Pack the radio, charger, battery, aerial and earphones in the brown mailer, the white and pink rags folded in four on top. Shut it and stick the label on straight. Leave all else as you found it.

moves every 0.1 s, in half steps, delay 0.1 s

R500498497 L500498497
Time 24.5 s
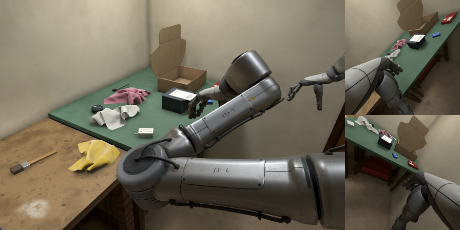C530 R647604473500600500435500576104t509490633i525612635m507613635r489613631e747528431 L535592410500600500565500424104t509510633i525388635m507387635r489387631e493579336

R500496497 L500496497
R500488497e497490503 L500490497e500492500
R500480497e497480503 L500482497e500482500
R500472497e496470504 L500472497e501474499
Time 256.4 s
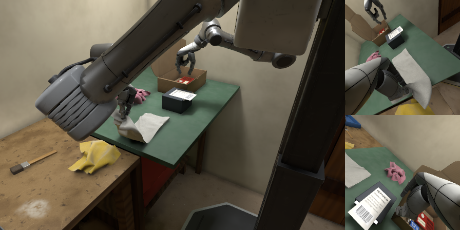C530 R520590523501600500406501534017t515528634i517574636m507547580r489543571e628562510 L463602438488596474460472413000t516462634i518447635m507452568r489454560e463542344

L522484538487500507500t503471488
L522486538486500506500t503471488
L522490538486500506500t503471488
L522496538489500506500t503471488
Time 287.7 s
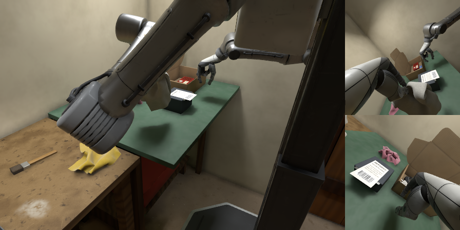C530 R548605530500600500413501549017t515528634i517574636m507547580r489543571e654555493 L487562465506593535482536408000t516463634i519447635m507452568r489453560e470549341

L506488500503498500500t503470488
Lt503470488
Lt503470488
L501500499t503470488
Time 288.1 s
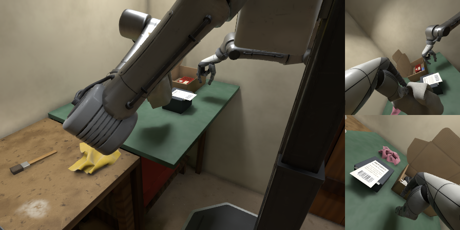C530 R548605530500600500413501549017t515528634i517574636m507547580r489543571e654555493 L488560466506593537484538409000t516463634i519447635m507452568r489453560e472551342

Lt503470488
Lt503470488
Lt503470488
Lt503470488
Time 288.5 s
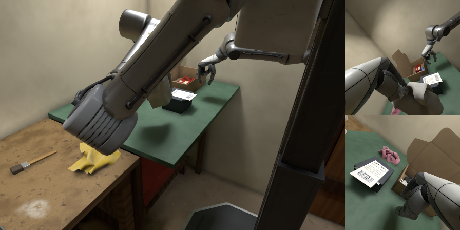C530 R548605530500600500413501549017t515528634i517574636m507547580r489543571e654555493 L488560466506593537484538409000t516463634i519447635m507452568r489453560e472551342

Lt503470488
Lt503470488
Lt503470488
Lt503470488
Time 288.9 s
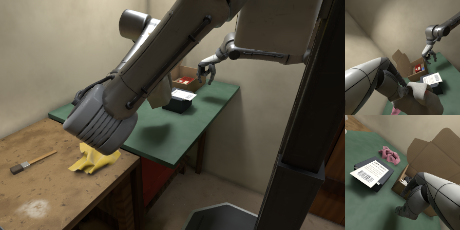C530 R548605530500600500413501549017t515528634i517574636m507547580r489543571e654555493 L488560466506593537484538409000t516463634i519447635m507452568r489453560e472551342

Lt503470488
Lt503470488
Lt503470488
Lt503470488
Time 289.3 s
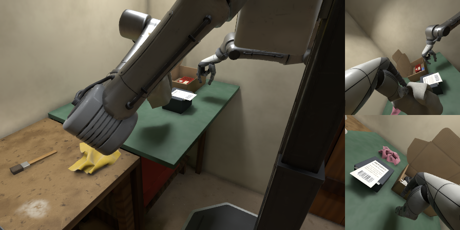C530 R548605530500600500413501549017t515528634i517574636m507547580r489543571e654555493 L488560466506593537484538409000t516463634i519447635m507452568r489453560e472551342

Lt503470488
Lt503470488 B501500499
Lt503470488 B506499490
Lt503470488 B516498475
Lt503470488 B527496459
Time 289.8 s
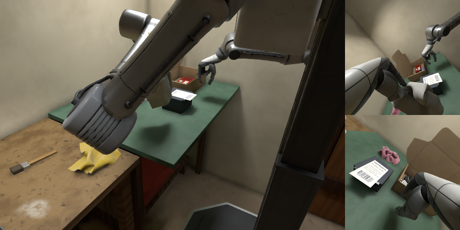C530 R549604531500600500414500551017t515528634i517574636m507547580r489543571e654555493 L489560468507592538482538409000t516463634i519447635m507452568r489453560e467551348

Lt503470488 B535494446
Lt503470488 B540492438
Lt503470488 B541492436
Lt503470488 B537493441
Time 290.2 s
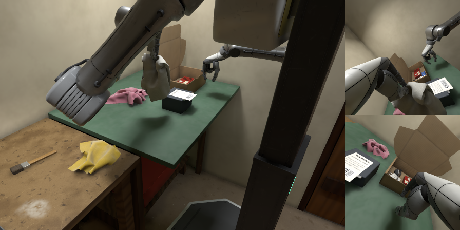C530 R558605546501600500424501565017t515528634i517574636m507547580r489543571e655555490 L487560494513593536467538414000t516463634i519447635m507452568r489453560e445551380

Lt503470488 B530495452
R506496491501500501500 Lt503470488 B521497466
Lt503470488 B510498483
R500496494 Lt503470488
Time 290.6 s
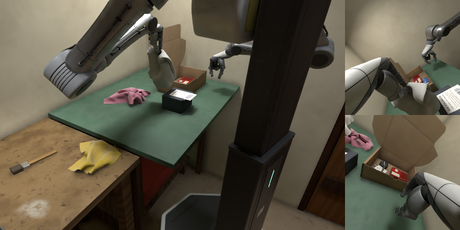C530 R567605556500600499433500574017t515528634i517574636m507547580r489543571e657554486 L490560514517593533456538418000t516463634i519447635m507452568r489453560e436551401

Lt503470488
Lt503470488
Lt503470488
R499500501 Lt503470488
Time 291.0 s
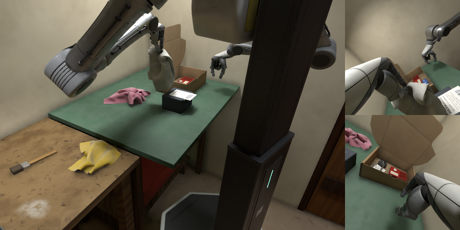C530 R567605555500600500433500574017t515528634i517574636m507547580r489543571e656555487 L491560513517593534456538419000t516463634i519447635m507452568r489453560e436551401

Lt503470488
Lt503470488
Lt503470488
Lt503470488
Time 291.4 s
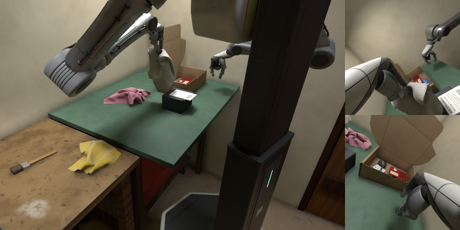C530 R567605556500600500433500574017t515528634i517574636m507547580r489543571e656555487 L491560513517593534456538419000t516463634i519447635m507452568r489453560e436551401

Lt503470488
Lt503470488
Lt503470488
Lt503470488
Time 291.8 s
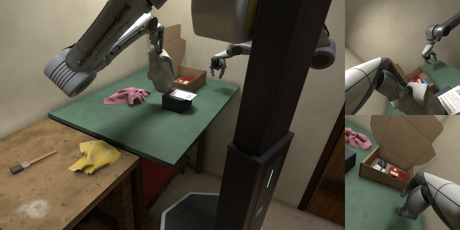C530 R567605556500600500433500574017t515528634i517574636m507547580r489543571e656555487 L491560513517593534456538419000t516463634i519447635m507452568r489453560e436551401

L504498501t503470488
L507498510t503470488
L513498521t503470488
L519498530t503470488
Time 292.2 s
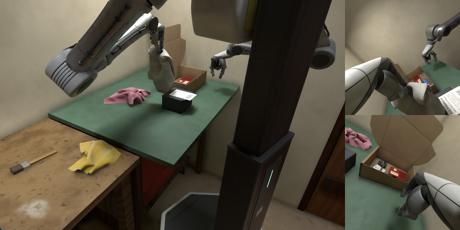C530 R567605556500600500433500574017t515528634i517574636m507547580r489543571e656555487 L492560515517593534456538419000t516463634i519447635m507452568r489453560e437552404

L522498538t503470488
L524498544t503470488
L526498545t503470488
L526498545t503470488
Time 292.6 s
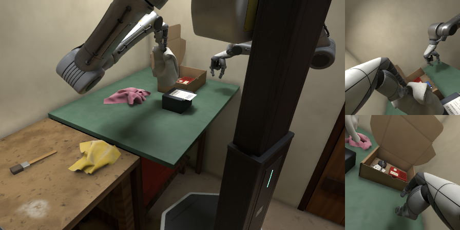C530 R567605556500600500433500574017t515528634i517574636m507547580r489543571e656555487 L496560524518593533456538418000t516463634i519447635m507452568r489453560e440554416

L526498545t503470488
L526496545t503470488
L526496545t503470488
L524498544t503470488
